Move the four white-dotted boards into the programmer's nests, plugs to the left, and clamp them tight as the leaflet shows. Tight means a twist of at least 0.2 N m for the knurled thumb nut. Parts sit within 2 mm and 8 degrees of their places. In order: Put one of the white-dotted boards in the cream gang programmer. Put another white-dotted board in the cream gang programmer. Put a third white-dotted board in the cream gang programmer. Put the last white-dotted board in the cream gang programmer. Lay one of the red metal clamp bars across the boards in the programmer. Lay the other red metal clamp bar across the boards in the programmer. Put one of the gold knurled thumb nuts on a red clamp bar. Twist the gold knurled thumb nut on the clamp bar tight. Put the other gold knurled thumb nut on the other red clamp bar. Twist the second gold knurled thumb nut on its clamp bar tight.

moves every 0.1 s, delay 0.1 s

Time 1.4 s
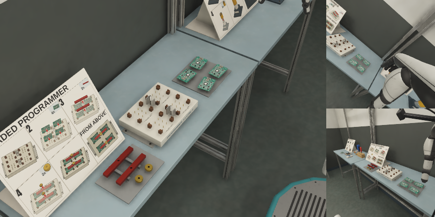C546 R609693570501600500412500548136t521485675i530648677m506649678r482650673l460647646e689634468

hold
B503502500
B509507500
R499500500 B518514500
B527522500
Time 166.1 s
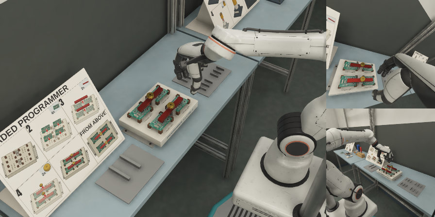C546 R521727504497600503459496591059t521526676i534607678m509607677r486557594l470556584e644666456

hold
hold
hold
hold
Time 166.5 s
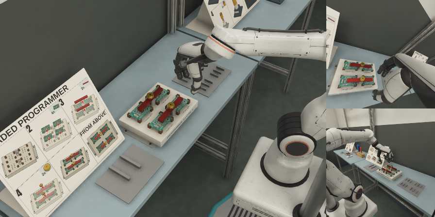C546 R521727504498600503459496591059t521526676i534607678m509607677r486557594l470556584e643666456

hold
hold
hold
hold
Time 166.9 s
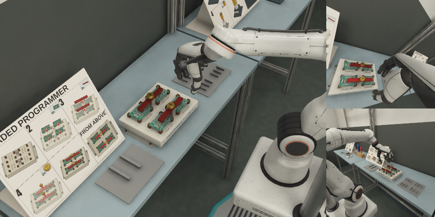C546 R521727504498600503459496591059t521526676i534607678m509607677r486557594l470556584e643666456

done
